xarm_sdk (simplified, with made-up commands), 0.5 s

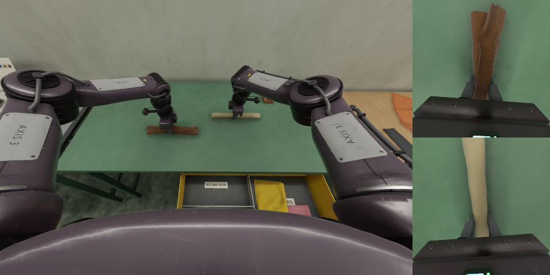R 680 -162 896, 16 0 -99, -99 0 -16, 28. L 576 188 894, 0 0 -100, 100 -4 0, 27. Base. Head 0 56. Camera 129 0 1492, 55 0 -83, 0 -100 0
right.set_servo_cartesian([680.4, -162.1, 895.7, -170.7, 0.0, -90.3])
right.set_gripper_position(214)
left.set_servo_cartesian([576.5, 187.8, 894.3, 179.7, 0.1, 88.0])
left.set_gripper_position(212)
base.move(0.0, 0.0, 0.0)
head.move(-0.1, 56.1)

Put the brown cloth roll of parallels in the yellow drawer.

right.set_servo_cartesian([680.7, -162.2, 901.7, -170.7, -0.1, -90.3])
right.set_gripper_position(140)
left.set_servo_cartesian([577.0, 188.3, 901.3, 179.8, 0.1, 88.0])
left.set_gripper_position(136)
base.move(-0.1, 0.0, 0.0)
